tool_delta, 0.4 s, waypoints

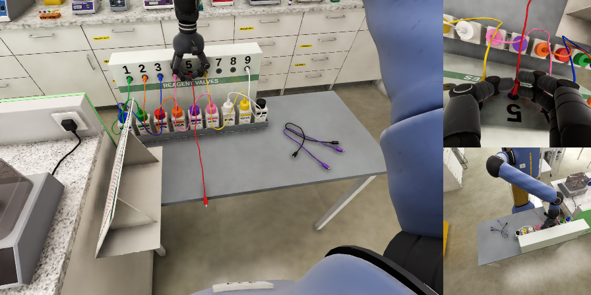R -126 472 757, -7 100 -2, -95 -7 -31, 3, tips 0 -16 159, 15 9 160, -15 11 160. Base. Camera 1507, 0 77 64, 100 0 0

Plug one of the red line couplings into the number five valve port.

R498500504500500500497t500518489i500485491m500484491 B500500500
